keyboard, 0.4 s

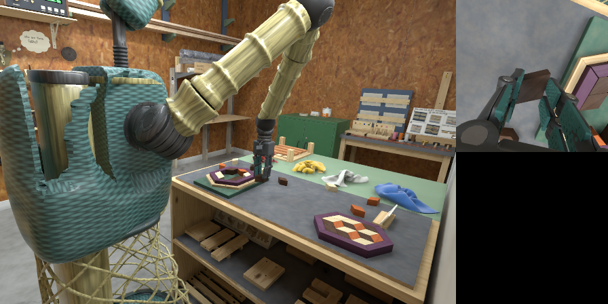R 170 388 1068, 2 100 -1, -77 2 64, 34. Base. Camera 508, 1 27 96, 100 -4 0

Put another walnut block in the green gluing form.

> a102 f1 w47 e2 x6
